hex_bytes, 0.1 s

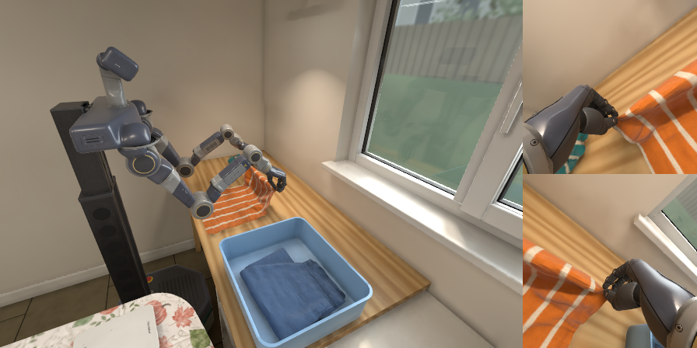R 69 591 988, 4 100 2, 91 -5 41, 0, tips 17 45 122, 23 57 125, 4 52 123, -13 51 122, -27 52 109. L -63 593 1270, 5 100 2, -91 5 -42, 0, tips 17 -41 124, 23 -52 126, 3 -45 124, -13 -47 122, -27 -49 109. Base. Camera 1542, 0 46 89, 100 0 0

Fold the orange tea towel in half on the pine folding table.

7F67337AC7DD7FF800FFF8008008008008008008008008008008008008008008008068D17AC8238017FFFFF800800800800800800800800800800800800800800800800800800
